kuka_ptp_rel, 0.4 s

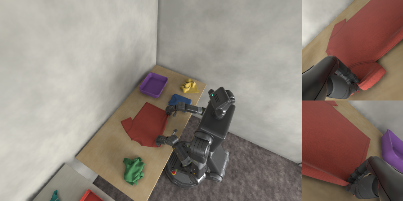R joints -3 15 -23 120 -3 -79 28, 366 -147 19, -2 0 -100, 100 0 -2, 0, tips 16 39 126, 21 54 126, 5 53 126, -12 48 122, -27 49 109. L joints -18 13 -19 132 -9 -78 23, 290 157 24, -3 0 -100, -100 0 3, 0, tips 14 -39 125, 22 -52 126, 4 -51 126, -12 -47 122, -28 -49 109. Torso joints 345. Base. Camera 90 674 1383, 30 -52 -80, -86 -51 0

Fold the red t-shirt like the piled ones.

R: PTP_REL {A1 5.25, A2 -1.16, A3 0.86, A4 -1.04, A5 4.36, A6 -8.62, A7 -2.28}
L: PTP_REL {A1 11.37, A2 0.78, A3 -0.56, A4 1.00, A5 6.46, A6 -15.83, A7 0.81}
